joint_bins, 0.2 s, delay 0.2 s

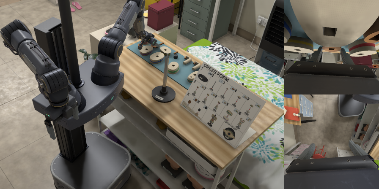R joints 19 -6 2 93 -19 87 -18, 322 -398 433, 0 0 -100, 0 100 0, 110. L joints 101 48 -1 87 131 26 -148, -3 787 39, 15 68 -72, -98 22 0, 59. Torso joints 583. Base. Camera 980 -887 1320, -40 62 -68, 83 56 3

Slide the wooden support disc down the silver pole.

128 128 128 128 128 128 128 255 143 110 143 134 76 126 159 122 128 128 128 128
